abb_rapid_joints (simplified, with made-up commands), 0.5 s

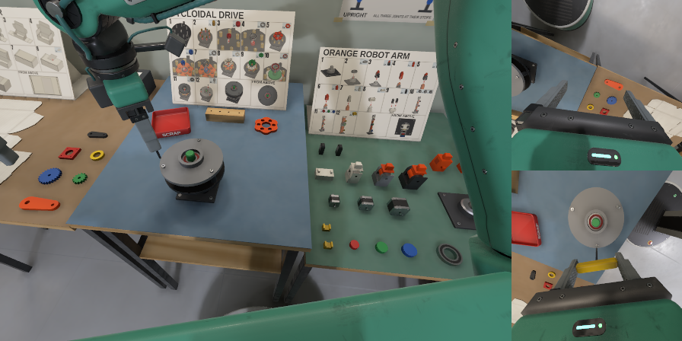R joints 129 -4 -110 87 -49 73 144, 483 149 210, 2 0 -100, -92 -40 -2, 71. L joints 108 77 -79 120 109 -112 47, 421 400 236, 0 0 -100, 0 100 0, 110. Torso joints 505. Base. Camera 130 -8 491, 63 -9 -77, -14 -99 0
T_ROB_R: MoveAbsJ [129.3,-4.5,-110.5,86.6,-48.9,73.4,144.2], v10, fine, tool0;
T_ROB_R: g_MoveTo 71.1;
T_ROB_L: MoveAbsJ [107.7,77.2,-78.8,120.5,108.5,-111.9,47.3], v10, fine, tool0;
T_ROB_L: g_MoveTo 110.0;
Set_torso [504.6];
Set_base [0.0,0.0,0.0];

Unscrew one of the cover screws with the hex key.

T_ROB_R: MoveAbsJ [128.7,-4.7,-111.0,87.2,-49.4,72.4,144.6], v30, fine, tool0;
T_ROB_R: g_MoveTo 61.1;
